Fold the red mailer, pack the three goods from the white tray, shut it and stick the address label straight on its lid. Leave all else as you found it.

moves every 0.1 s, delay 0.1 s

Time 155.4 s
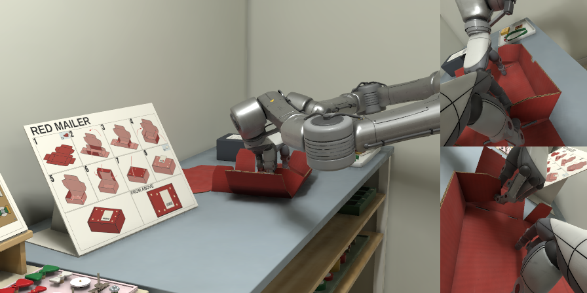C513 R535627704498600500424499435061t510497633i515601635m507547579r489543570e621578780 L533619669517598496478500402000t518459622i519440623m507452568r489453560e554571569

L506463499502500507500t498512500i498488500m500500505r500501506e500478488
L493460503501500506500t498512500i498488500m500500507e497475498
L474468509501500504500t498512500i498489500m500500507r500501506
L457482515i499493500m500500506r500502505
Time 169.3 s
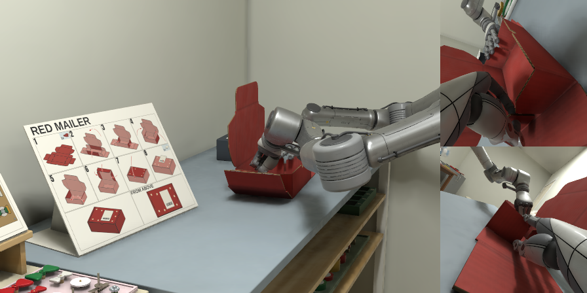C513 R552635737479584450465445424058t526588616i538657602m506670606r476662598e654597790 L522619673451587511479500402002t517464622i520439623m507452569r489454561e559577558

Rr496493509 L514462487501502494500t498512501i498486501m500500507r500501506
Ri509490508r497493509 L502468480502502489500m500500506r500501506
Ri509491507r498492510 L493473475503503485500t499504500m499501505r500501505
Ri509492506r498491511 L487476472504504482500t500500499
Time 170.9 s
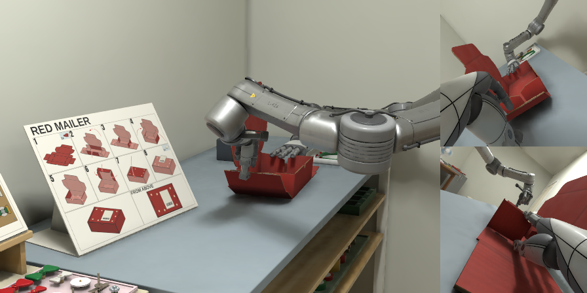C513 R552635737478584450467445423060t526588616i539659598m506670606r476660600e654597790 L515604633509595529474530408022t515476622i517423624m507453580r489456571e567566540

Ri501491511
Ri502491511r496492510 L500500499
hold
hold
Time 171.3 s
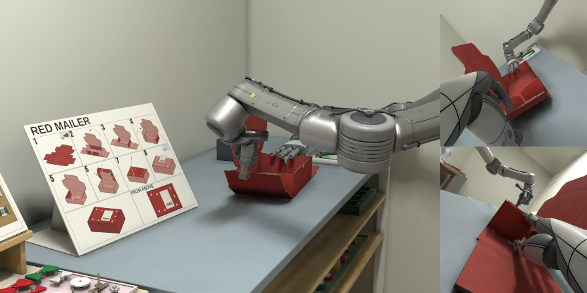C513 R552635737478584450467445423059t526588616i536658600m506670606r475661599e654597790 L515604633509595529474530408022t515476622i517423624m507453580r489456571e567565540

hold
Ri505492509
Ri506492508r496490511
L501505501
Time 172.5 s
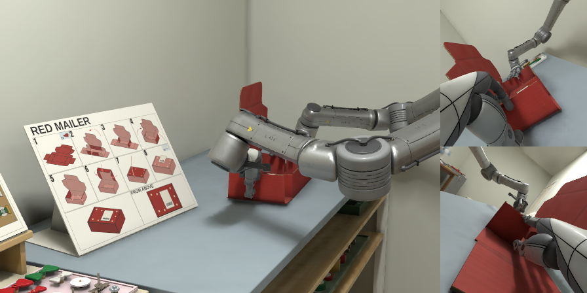C513 R552634736478583450467445424058t526588616i536657602m506670606r475660601e654597790 L520616647515587547476549416023t515476622i517422623m507453580r489456571e567580545

Ri510497500 L510484532
Ri510497499r496491509 L510487533
Ri510498499 L510490533i499500500e491496515
Ri507497500 L510494532i500501500e491497516
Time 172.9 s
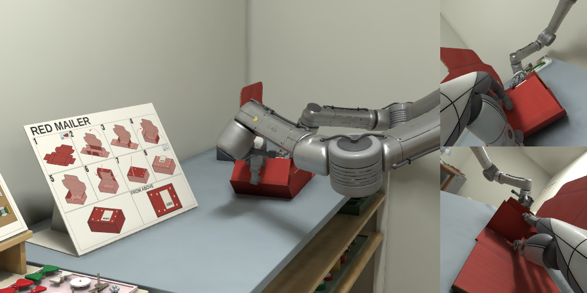C513 R552634737477583450467445423059t526588616i543658598m506670606r474661599e654597790 L524610661514587547476549416023t515476622i517421624m507453580r489456571e563578551

Ri505497502r497491510 L510499530e492500516
Ri501496505 L509505527
Ri499495507 L508512523
Ri498495508r498491509 L506515518498499500500
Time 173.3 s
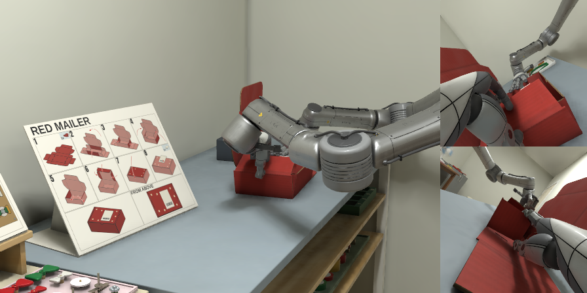C513 R552634737477583450468445423059t526588616i544659596m506670606r473661599e654597790 L528611672514587547476549416023t515477622i517422624m507453580r489456571e560579557

Ri497494509r499492508 L504513511491499502500
Ri499494508r499493508 L502507506485500505500
Ri499495507r500493507 L501505504482500506500i500501500
Ri499496507r500494506 L501505504481500506500t500495499i500504499m500500498r500500499e488471516
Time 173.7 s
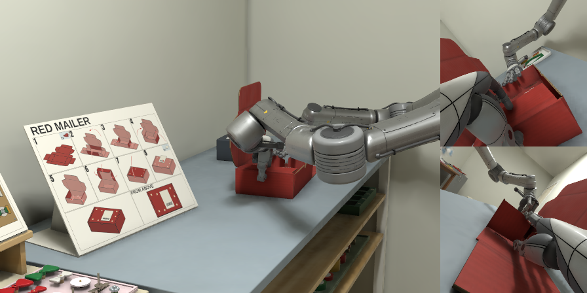C513 R552634736477583450468445423059t526588616i540657600m506670606r473661599e654597790 L528615674510594531474533409024t515478622i517422623m507453580r489456571e557573561

Ri499496506r500495506 L501506503480500506500t500494499m500500496r500500497e488470519
Ri499496506r500495505 L501506503480500506500t500494499i500503500
Rr500495505 L501506502480500506500t500496499m500500497r500500497
Rr499495505 L501506502480501506500t500497500i500500501m500500497r500500497
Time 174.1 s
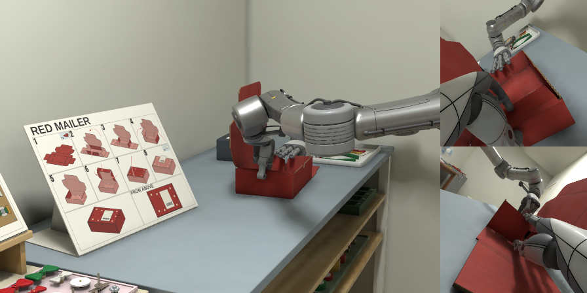C513 R552635737477584450467445423059t526588616i536659599m506670606r475662598e654597790 L528618674501600501473502404021t515476622i518426622m507453576r489456568e553562569

Ri502495507r499495505 L501507502480501506500t500498500i500498501m500500497r500500497
Rr499496505 L502509502480501506500t500499500r500499498
Rr499496504 L502511501481501506500i499497501r500499500
Ri504495506r499496504 L502512500481502506500m500500501r500500502
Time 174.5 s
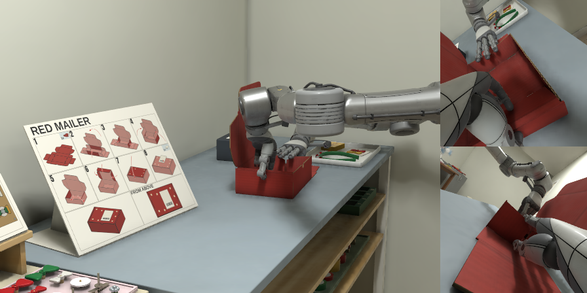C513 R552635737477584450467445423059t526588616i535658601m506670606r475662597e654597790 L528620674494597478472477407024t515478622i517424623m507453574r489455565e550556580

Ri505495505r499496504 L502512499481503506500t501495500i500501500
Rr499496503 L502510499483503505500t501493499i501504499m500500499r500500499
Ri506495505r498497503 L502506499490501503500t501491499i501506499m500500497r500500497
Ri506495505r498496504 L501503499496500502500t501492499i501504500
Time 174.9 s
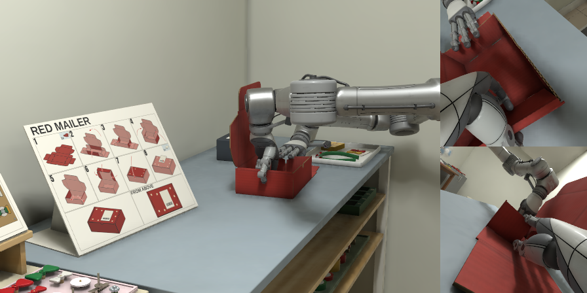C513 R552635737478584450466445423060t526588616i535659599m506670606r475661598e654597790 L528624673488590458472456415022t515477622i518426622m507453572r489456565e548554590

Ri506494506r498497503 L501501499t501494499i500501500m500500497r500499497
Ri506494506r498496505 Lt500496500i499499501m500499498
Ri507493506r498496505 Lt500497500i499498501m500499499
Rr498495506 Lt501494499i500501500m500500502r500500501
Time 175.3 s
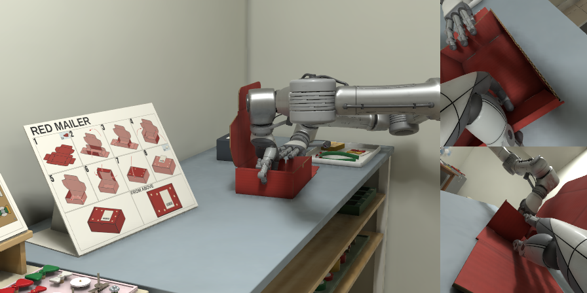C513 R552635737479584450466445423060t526588616i536659599m506670606r475660599e654597790 L528624673487590458472456415023t515477622i517425623m507452570r489455562e548553591

Ri507493506 L501499498t501486497i501509497
Ri507494505r498496505 L500499497t502485497i502510496
Ri507494505r498497505 L500498496t502483496i502512496
Ri507495504 L500498497t501483496i501509498
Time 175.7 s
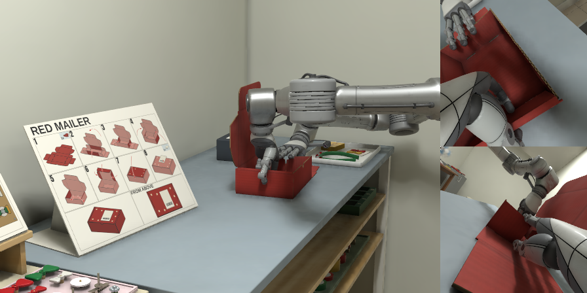C513 R552635737479584450466445423060t526588616i537659599m506670606r475662598e654597790 L528623671487590458472456415011t516470621i519434620m507452572r489455564e548553590

Ri507495504r498495507 L500498497t501484496i501508499m500500499
Ri507496503r498493509 L500498498t501484496i501508499
Ri506496502 Lt501483495i501510497r500500499
Ri506497502r498492510 L500499499t501483495i502512496m500500499
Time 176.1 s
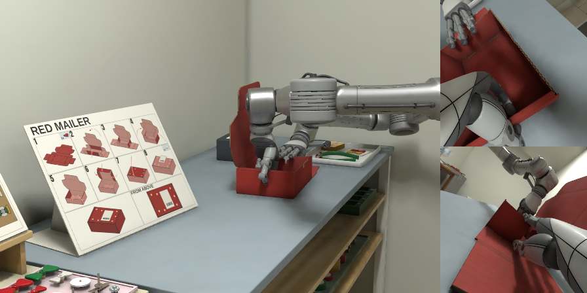C513 R552635737478584450466445423060t526588616i538659599m506670606r475662598e654597790 L528623671487590458472456415004t517465621i519437621m507453571r489455563e548553589

Ri506497501r498492510 Lt501482494i502512495
Ri506498501r498491511 Lt501482494i502511495
Ri506498500 L501499500t501481493i502512495m500499499r500499499
Ri506498500r498491511 Lt502480492i503513494
Ri506498499r498491512 L500499500t502479492m500499499
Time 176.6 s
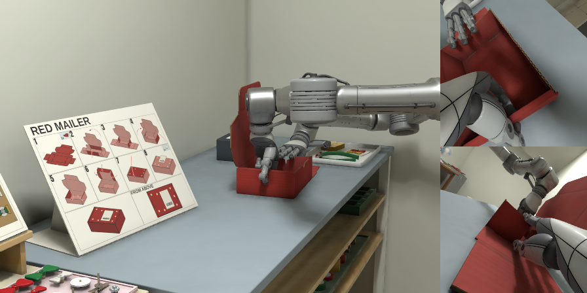C513 R552635737478584450467445423060t526588616i538660598m506670606r475661598e654597790 L528623670487590458472456415002t517463622i520439621m507452570r489454562e549553588

Ri506499499r498490512 Lt502479491i502515492m500500499r500500499
Ri506499499r498489513 Lt502478491
Ri505499498 Lt502477490i498516491m500500499
Ri504500498r498489513 Lt503476489m500500499
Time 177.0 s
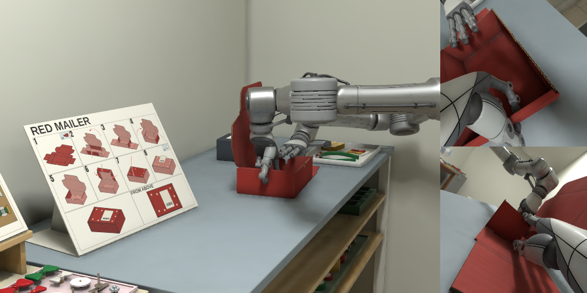C513 R552634737477584450467445423060t526588616i539659598m506670606r475661599e654597790 L528623671487590458473456414002t517464622i527440621m507452569r489454561e548553588

Ri504500497r498489513 L500500499t503476489r500499499
Ri503500497r498489513 Lt502484494i501510495r500500499
Ri503501497r499488513 L499501499500500500500t500496499i503504499r500501500
Ri503501497r499489512 L499502500500499500500t500501500i504500501m500500501r500501501
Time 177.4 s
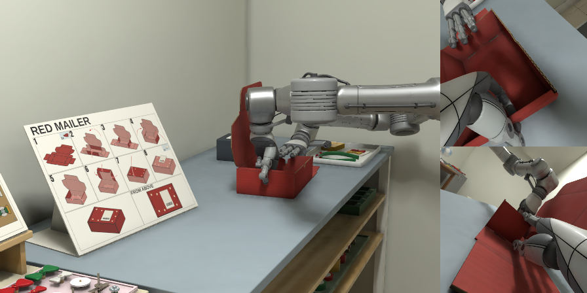C513 R552634737476583450468445423060t526588616i539660597m506670606r475661599e655597790 L528623671487590459472457414002t517464623i522440621m507452568r489454561e549553588

Ri502501497r499489512 L500502500500498500500i503499501r500500501
Ri502501497r499488513 L500498500502499499500t500501499i502498500
Ri501501497r500488513 L499484499509499497500i501498500e501495486
Rr500488512 L499469498516500495500t500503499i500495500m500501502r500501502
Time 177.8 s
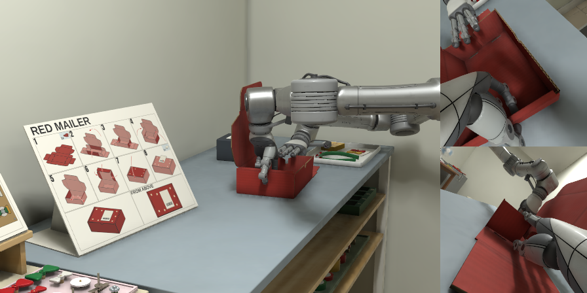C513 R552634737476583450468445423060t526588616i540661595m506670606r474661600e655597790 L528621671490592463473461412006t517466622i524437622m507452569r489454561e549552586

Ri500501498r500489511 L498460496519500494500t499504500i499495500
Rr500491509 L498464493518500494500i499496500
Ri501499499 L496477491517500494500t500501500i499497500m500500502r500500502
Ri501499500 L496492489516500494500i497498501m500500505r500501504
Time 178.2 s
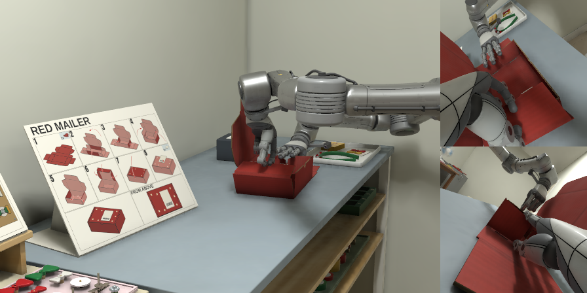C513 R552635737477584450467445423061t526588616i538662593m506670606r475659601e654597790 L527607670497599487470487405012t516470622i523432622m507453571r489455563e551552573

Ri501499500 L495502489514500495500r500501504
Ri501498501r499492510 L496506490510499497500i499500501
L498510493i499500500
Ri502498501 L500512496
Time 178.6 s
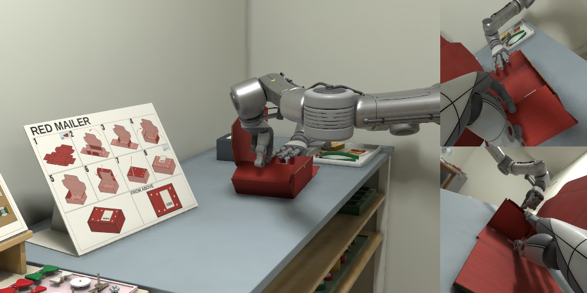C513 R552635737477584451467446423061t526588616i537662594m506670606r475660600e654597790 L526609667501600502471502404012t516469622i521431623m507453576r489456567e554557565

Ri502498501 L500513498i499500500
Rr499491512 L500513499i500500501e500505501
Ri503498501 L500513499e500505501
L500513499500500500500e500505501
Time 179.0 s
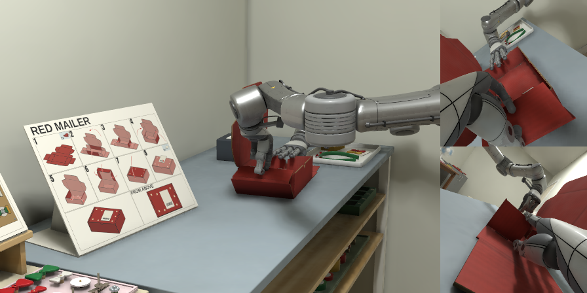C513 R552635737477584450467445423061t526588616i537661596m506670606r475661599e654597790 L526613667501600503471503404011t516469622i521432621m507453576r489456567e554559565

Rr500489513 L500513498i500498503
Rr500489513
Ri504499499r500489513 Li500496505
Ri504499499r500489513
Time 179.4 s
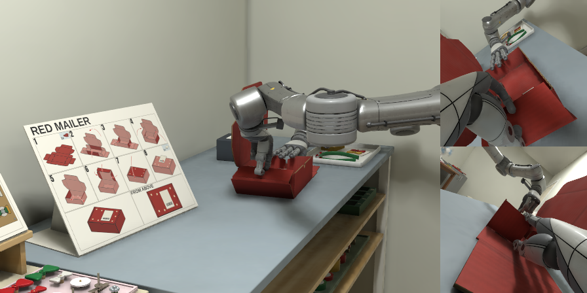C513 R552635737477584450467445423060t526588616i537661596m506670606r475661600e654597790 L526613667502600504471505404010t516469622i521433620m507453576r489456567e554559564

Ri504499499 L500513497i500495506
Ri504499499 L500516497
Ri504499498 L501519497i499494506
Li499493507
hold
Ri504500498r501488514 L500519497i499491508
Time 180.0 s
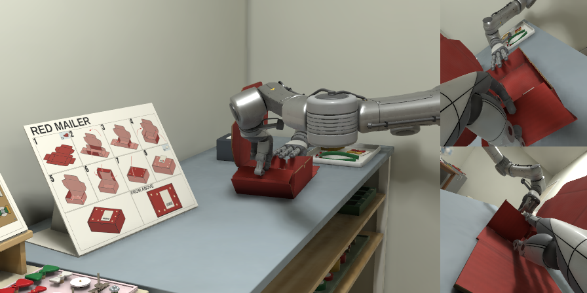C513 R552635737477584450467445423060t526588616i537661596m506670606r475661600e654597790 L526613667502600505471505404010t516469622i521434620m507453576r489456567e554560564

Ri504500498
L500515496t500503500i498485509m500500502r500500501
L500503496t499506500i497479508m500500503r500500503
Ri504500498 L500492496498501500500t499510500i495474507m500500503
Ri504500498r500487514 L499482496502501500500t498511502i493469505m500500502r500500503
